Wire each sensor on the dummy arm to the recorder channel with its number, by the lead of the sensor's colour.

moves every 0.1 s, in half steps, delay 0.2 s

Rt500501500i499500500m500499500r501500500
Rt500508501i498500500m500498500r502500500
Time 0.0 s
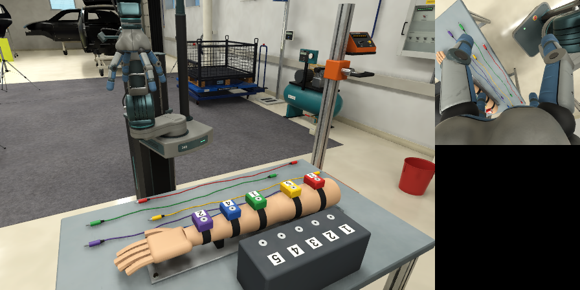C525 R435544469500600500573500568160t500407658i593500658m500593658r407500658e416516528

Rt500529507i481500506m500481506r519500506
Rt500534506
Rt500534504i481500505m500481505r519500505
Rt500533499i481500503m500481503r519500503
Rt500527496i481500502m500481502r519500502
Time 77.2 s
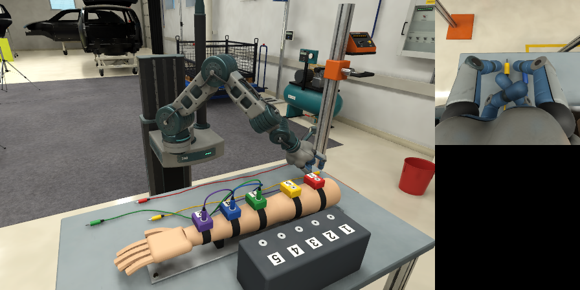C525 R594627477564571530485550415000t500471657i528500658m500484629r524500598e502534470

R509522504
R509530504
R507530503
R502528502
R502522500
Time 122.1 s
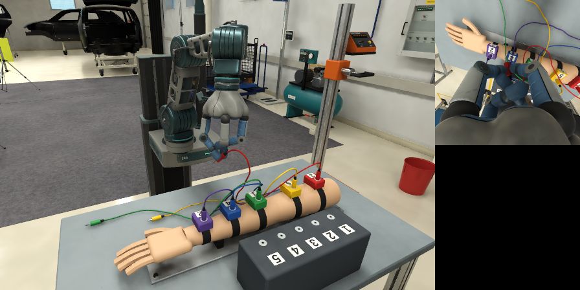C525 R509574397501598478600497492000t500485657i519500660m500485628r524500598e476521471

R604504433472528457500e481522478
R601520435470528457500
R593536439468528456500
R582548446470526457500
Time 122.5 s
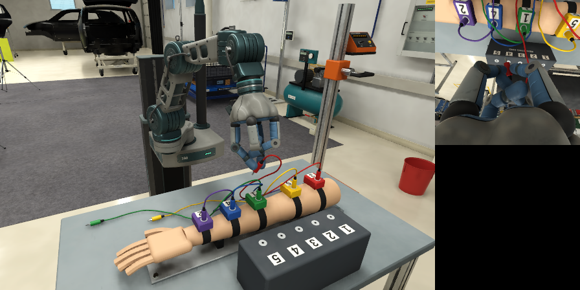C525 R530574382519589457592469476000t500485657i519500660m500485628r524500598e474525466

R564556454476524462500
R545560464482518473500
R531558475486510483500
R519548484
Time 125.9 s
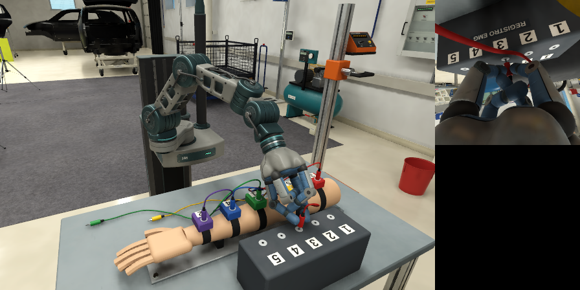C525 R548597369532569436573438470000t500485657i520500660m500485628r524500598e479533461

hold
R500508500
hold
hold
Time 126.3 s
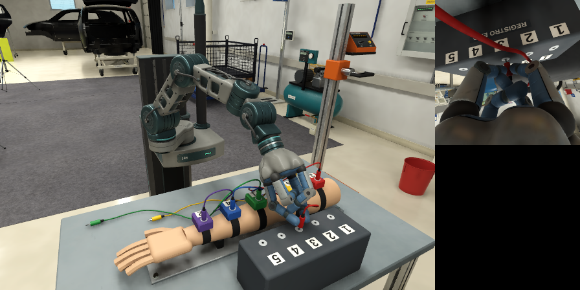C525 R547598369533570436573438470000t500485657i520500660m500485628r524500598e479533461

Rt500489500i503500500
Rt500489498i505500500
Rt500490497i507500500
Rt500491499
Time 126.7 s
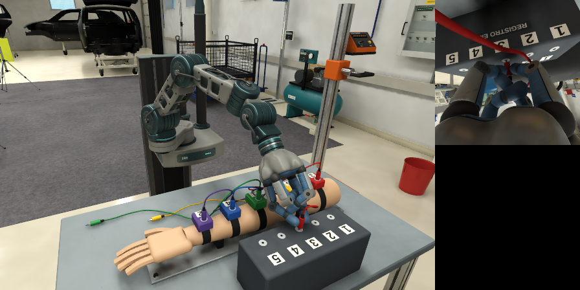C525 R548598369533570436573438470000t500479656i521500659m500485628r524500598e479533461

Rt500498502i501500500
Rt500501503i499500499
hold
hold
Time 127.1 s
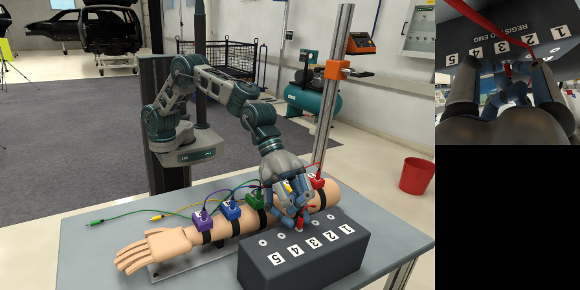C525 R548599369533570436573438470000t500473656i525500659m500484628r524500598e479533461

Ri500500499
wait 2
R502492500498502509500
R504484499494502518500
R508480500492500520500
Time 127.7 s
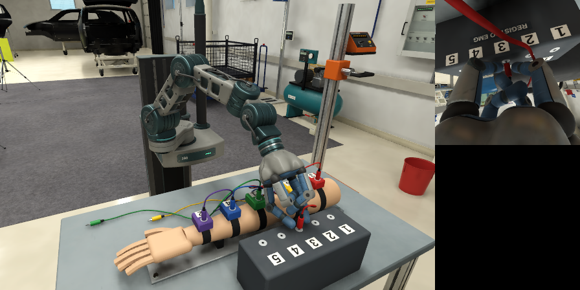C525 R547598369532570436573439470000t500475657i524500658m500484628r524500598e480533461

R506480499494500520500
R502484498495502515500
R504490499496502509500
hold
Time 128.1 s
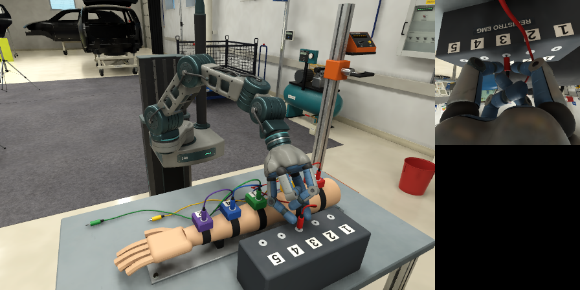C525 R548594368522571433581448472000t500475657i524500658m500484628r524500598e486533462

R498498498500500502500
hold
R502500502500500500500
hold
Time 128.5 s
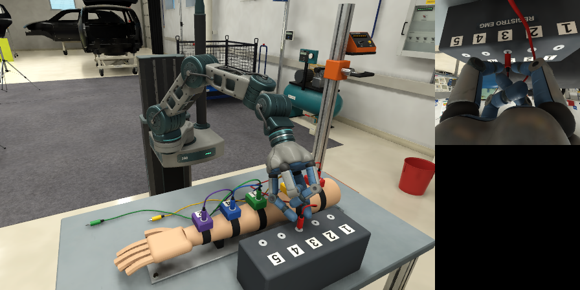C525 R548594368520571432582450472000t500475657i524500658m500484628r524500598e487534462

Rt500511502i493500501
hold
Rt500513500i492500501
Rt500514496i490500498
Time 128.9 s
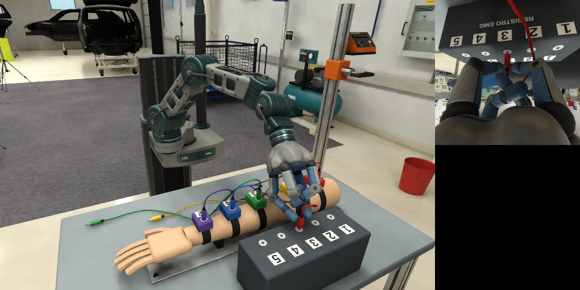C525 R549594368520571432582450472000t500480659i522500658m500484628r524500598e487534462

Rt500521492i488500497
Rt500523489i488500495
Rt500525486i490500496
Rt500528482
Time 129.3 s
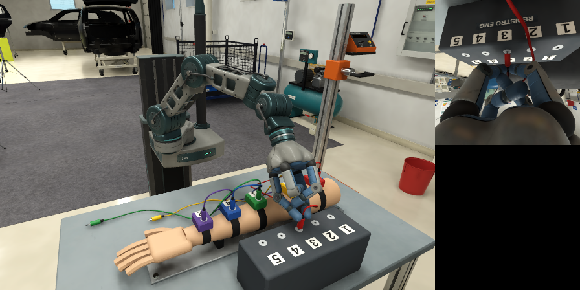C525 R549593368520571432582450472000t500487660i516500659m500487631r524500598e487534462

hold
hold
R500504500e498508498
R500510500
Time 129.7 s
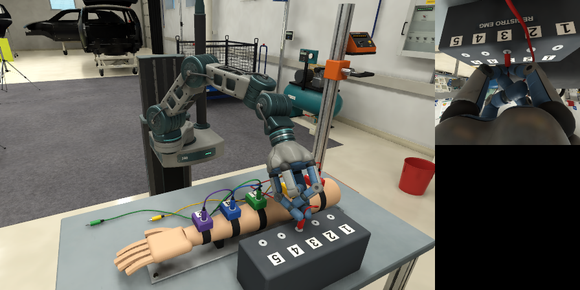C525 R549593368520571432582450472000t500488659i516500659m500488630r524500598e487534462

R498516500
R500524500t500506496
R500530500t500509494
R500538500t500512491
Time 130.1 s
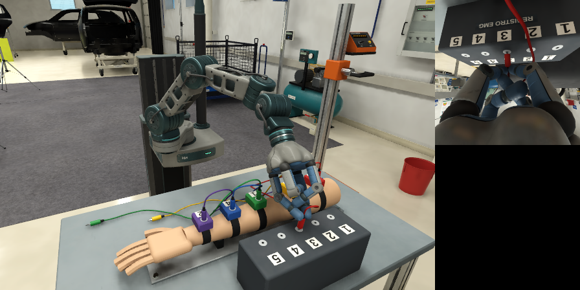C525 R549594368521570431582449473000t500489659i516500659m500489630r524500598e487534462

R500542500t500516489
R500546500t500520488
R502544498t500522489
R502546498
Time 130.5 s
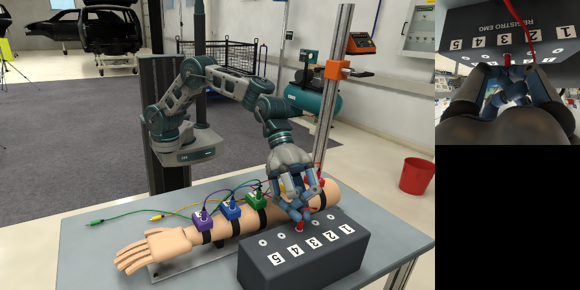C525 R548595369521569431581448473000t500487657i515500659m500487629r524500598e487535462

R503548497
R503550497
hold
R503548495t500507498
R503538495t500510497
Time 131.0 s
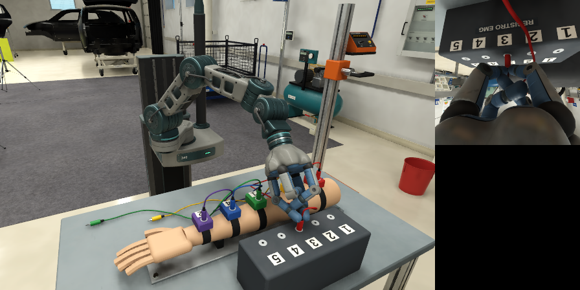C525 R548595369521568430581447473000t500488658i515500659m500488630r524500598e487535462

R503524497t500514495
R503512497t500518493
R503502497t500521490
R503496497t500524486
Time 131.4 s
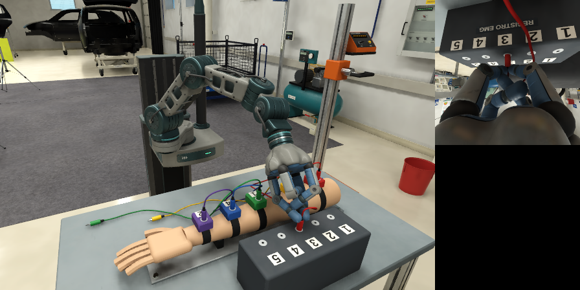C525 R548595369520570432582449472000t500488660i516500659m500488631r524500598e487535462

R503492497
R503492497
hold
Rt500505495
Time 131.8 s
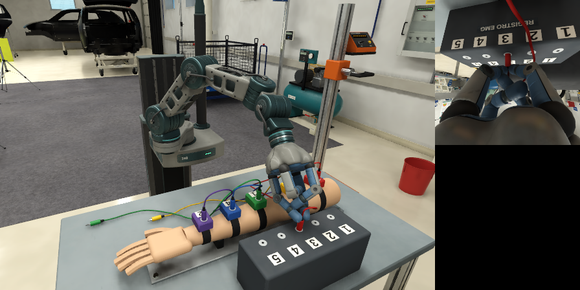C525 R548595369519571433582451472000t500488660i517500660m500489631r524500598e487534462

Rt500508493
Rt500509492
Rt500490498i507500500
Rt500490498
Rt500490497
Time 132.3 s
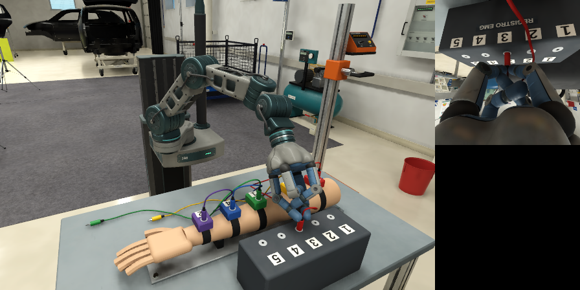C525 R549594368520571432582450472000t500485658i516500659m500486629r524500598e487534462

Rt500486501i508500500
Rt500492501i507500499
Rt500497502
Ri503500499
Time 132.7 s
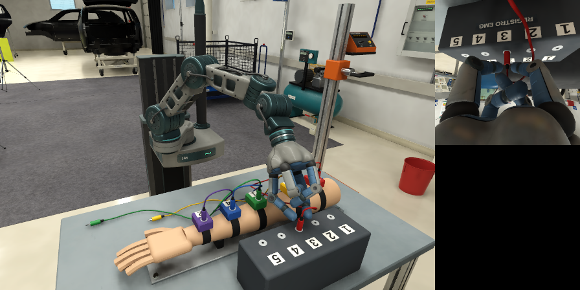C525 R549594368520571432582450472000t500469657i525500659m500484629r524500598e487534462

hold
Rt500501500i501500499
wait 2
R495490507
R491478516
R477466527501498504500
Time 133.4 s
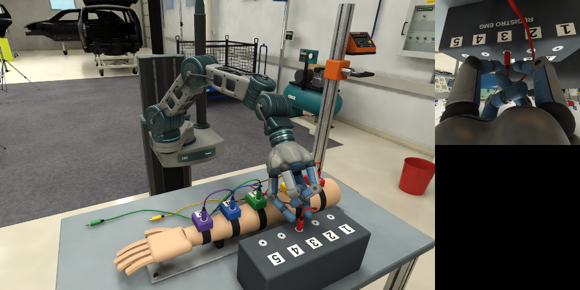C525 R549594368520571432582450472000t500471658i528500658m500484629r524500598e487534462

R462462533504494509500
R442464537508484519500
R424468539513474530500
R407476542517468539500
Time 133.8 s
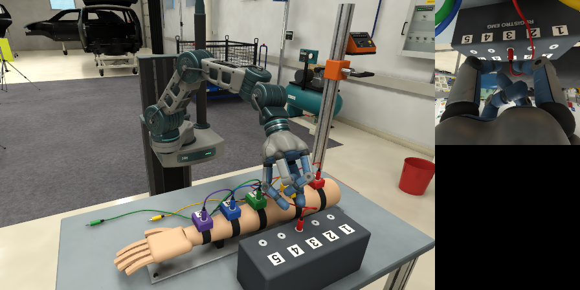C525 R543587374519573434585454474000t500471658i528500658m500484629r524500598e479528467

R394484541519466543500
R384494539519466543500
R379502536519466541500
R377508535519468541500
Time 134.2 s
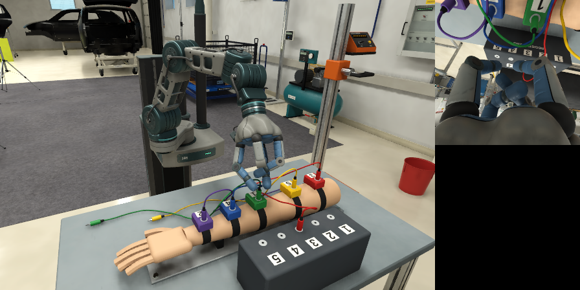C525 R523583384512583446598481492000t500471658i528500658m500484629r524500598e467522472

R376514533517470539500
R378520530516470537500
R378524530516470537500
R379528528516472537500
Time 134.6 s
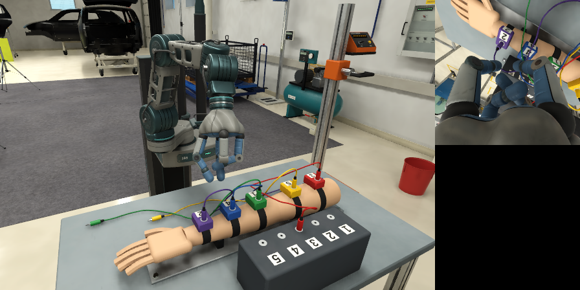C525 R497585391498591458599508514000t500471658i528500658m500484629r524500598e457519477

R381530526516472535500
R378534524516472535500e467502507
R379538526516472537500
R383544525516472537500
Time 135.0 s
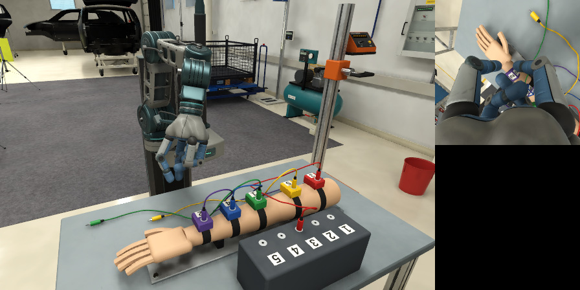C525 R472591397483592466588530536000t500471658i528500658m500484629r524500598e450518480

R388548522516470537500
R388552522517468539500
R390556521517468541500
R398562520517466543500
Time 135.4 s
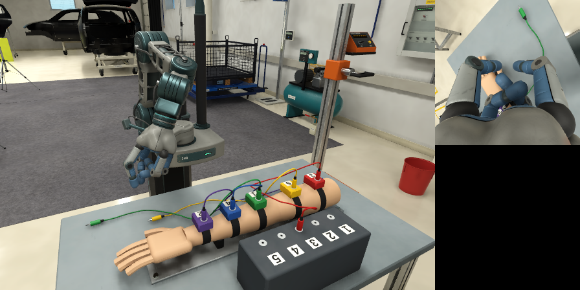C525 R447600402466589471568545558000t500471658i528500658m500484629r524500598e445518481

R408566518517466543500
R427564514517468539500
R447560511513470534500
R465554508510476527500
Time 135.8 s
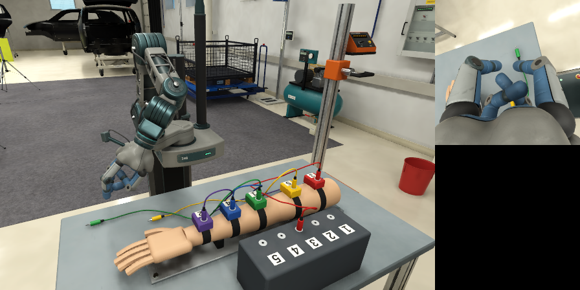C525 R425613407447580472537552577000t500471658i528500658m500484629r524500598e446520476

R475550505507484521500
R486540503505490513500
R494530501501494506500
R498518500500498502500
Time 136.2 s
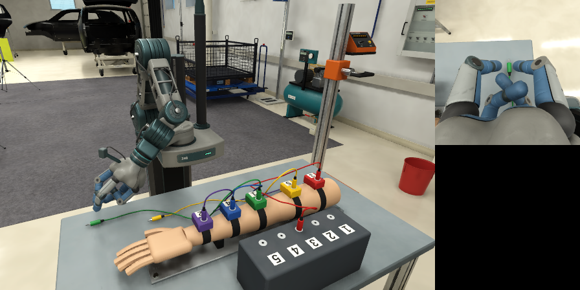C525 R418624408438572468515550585000t500471658i528500658m500484629r524500598e450525469

R500510500
hold
R500500500
hold
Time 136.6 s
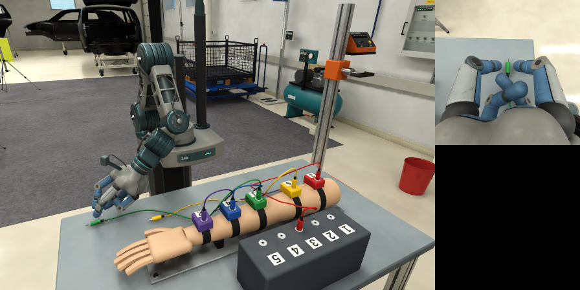C525 R417627408437571468512550586000t500471658i528500658m500484629r524500598e452526467

hold
hold
R495510497
R489520496
R489530494
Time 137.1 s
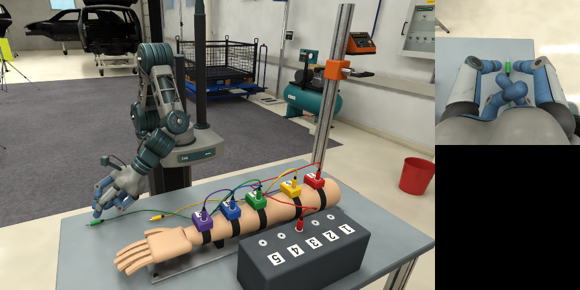C525 R417627408437571468512550586000t500471658i528500658m500484629r524500598e452526467

R491532496500502500500e500522482
R498528498e503520485
R498522500
R500514500
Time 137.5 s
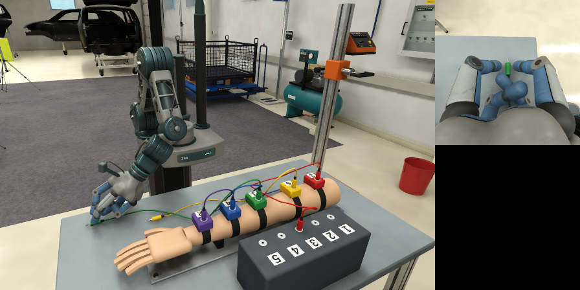C525 R415633407437571468513550586000t500471658i528500658m500484629r524500598e452530463

R500508500
R500504500
hold
hold
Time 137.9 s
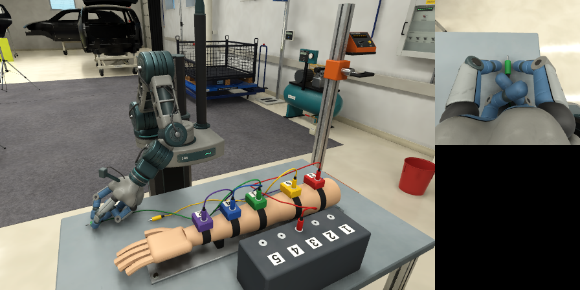C525 R415636407437571468513550586000t500471658i528500658m500484629r524500598e453531461

hold
Rt500511500i492500501
Rt500513500i493500501
Ri493500501
Rt500509499i492500499
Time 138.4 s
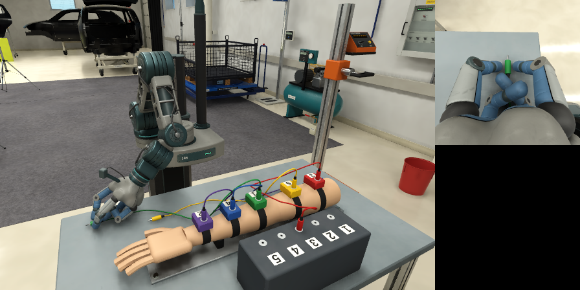C525 R415636407437571468513550586000t500478658i524500658m500484629r524500598e453531461

Rt500511498
Rt500514496i489500498
Rt500516494i489500497
Rt500517491i487500496
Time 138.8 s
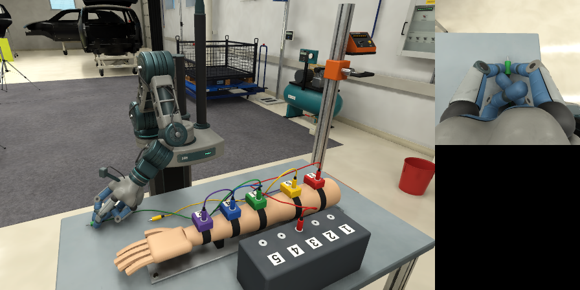C525 R415635407437570468513551585000t500482660i520500659m500485629r524500598e453531461

Rt500517489i484500493
Rt500514490i484500492
Rt500513490
Rt500513490
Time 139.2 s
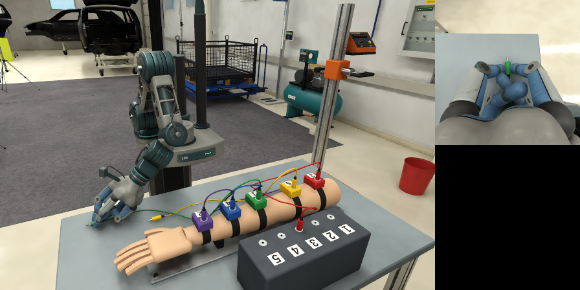C525 R415635407436570468513551585000t500484658i519500660m500485628r524500598e453531461

Rt500513491i484500492
Rt500514493
Rt500514496i483500492e507496492
Re512492487
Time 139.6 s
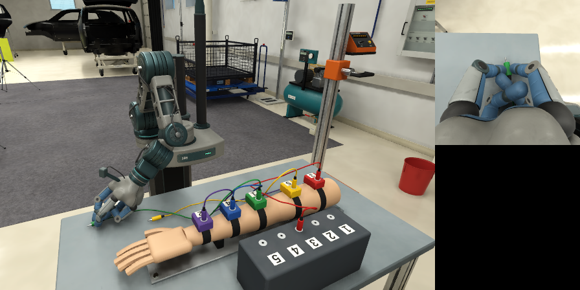C525 R415636407436570468513550585000t500484655i519500659m500484627r524500597e453531461

Re513492485
Re513494485
R500504500t500499500i495500498
R498502500i493500496
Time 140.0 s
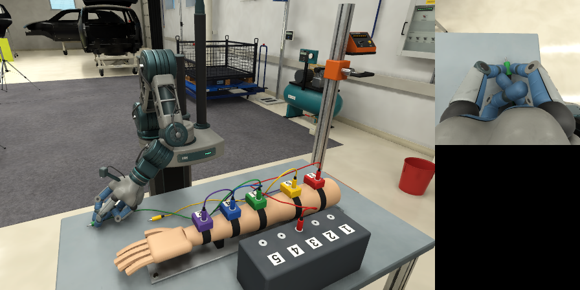C525 R415635407437570468513551585000t500484658i519500659m500485629r524500598e455530459

R498500500t500500499i492500495
Rt500502498i490500495
Rt500505497i488500494
Rt500508497i487500494
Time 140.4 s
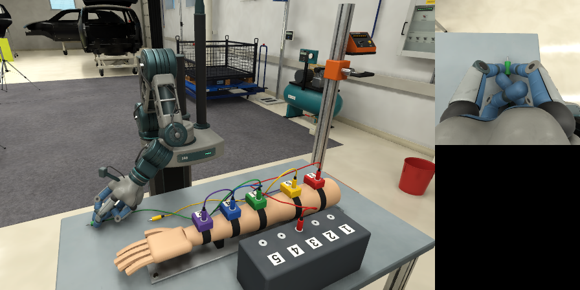C525 R415635407437571468513550586000t500481658i518500658m500484628r524500598e455529459

R500496500
R502492500
R504482501t500503500i498500500
R507474503t500505499i496500499
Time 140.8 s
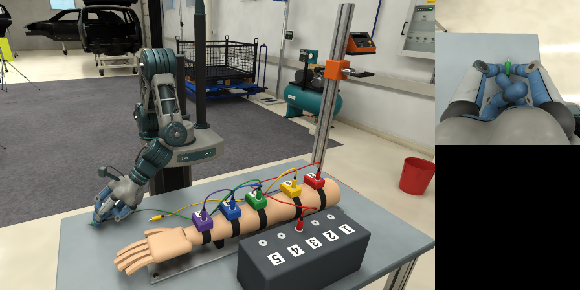C525 R415635407437571468513550586000t500482658i518500658m500484628r524500598e455529460

R513460503500502498500t500507498i494500498
R519446504499504496500t500509496i490500496
R531430502498508490500t500510495i487500494
R545418501498512482500t500511494i485500493
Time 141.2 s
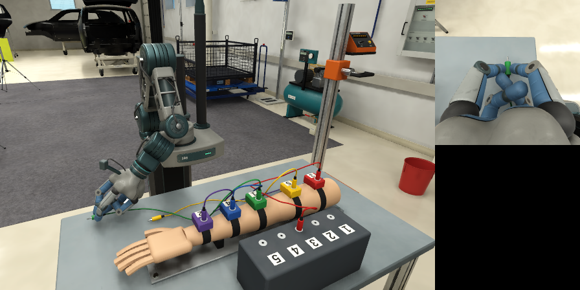C525 R418627408437572469515550585000t500483659i519500659m500485629r524500598e454524466

R561410497497518474500
R575406496497524468500
R589408493496526464500
R596414490496526464500
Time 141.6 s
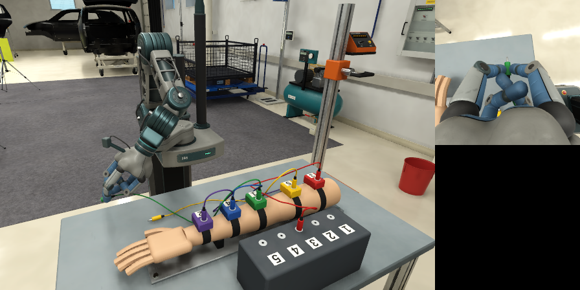C525 R430609408447581474533548581000t500484658i518500659m500485629r524500598e449518478

R601422486495526466500
R607430485495524466500
R611438484497524466500
R613442484497524468500
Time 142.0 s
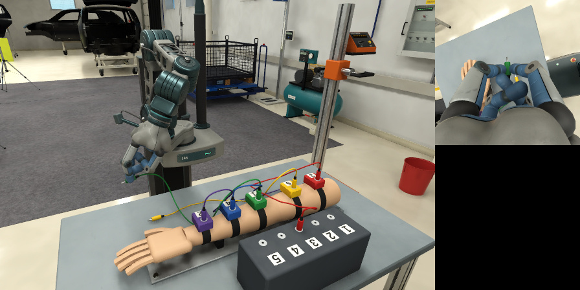C525 R451592405465591478558540571000t500484658i518500659m500485629r524500598e452517481

R617450481495522468500
R619454483495522468500
R617458483495522468500
R621464480497522468500
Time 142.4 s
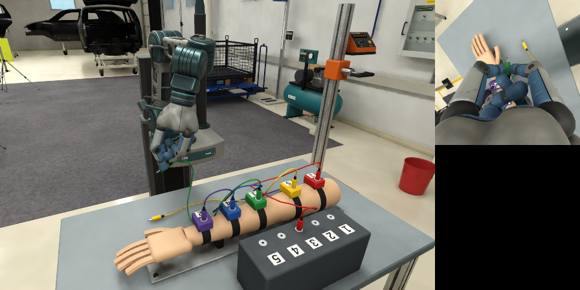C525 R476581402483596480577526559000t500484658i518500659m500485629r524500598e460518477

R622470478495522468500
R622472476495522466500
R622476476494522464500
R622482476494524464500e498532464
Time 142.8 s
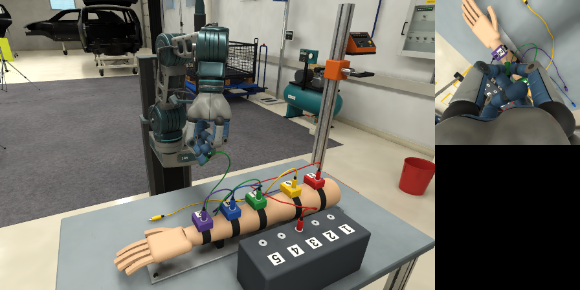C525 R502575398501598478589509545000t500484658i518500659m500485629r524500598e466520472

R624488478494524464500
R626496477494524462500
R628504475493524459500
R625512473495526456500
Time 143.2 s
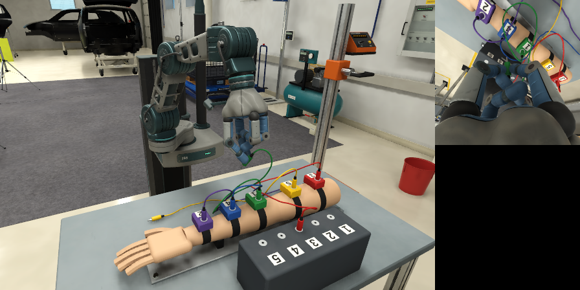C525 R528572392520594472595488528000t500484658i518500659m500485629r524500598e470526465

R623522472494528454500t500501500i496500498
R620536470492530453500t500501499i493500496
R606548471492530455500t500502499i492500495
R586554473493528459500t500505498i490500495
